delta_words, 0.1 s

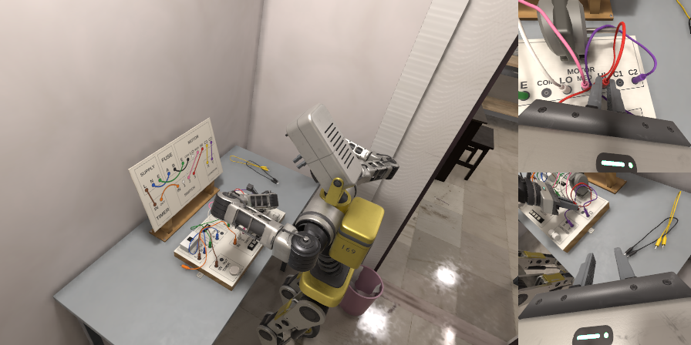R 305 941 1241, -71 66 -26, -35 0 94, 36. L 64 1065 1038, -45 73 52, 76 0 65, 10. Base. Camera 1960, 8 63 77, 99 -12 0

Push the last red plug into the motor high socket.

R left 1 away 1 tipaway 0 L down 6 near 1 tipnear 1 tipright 1 close 10 B500500500
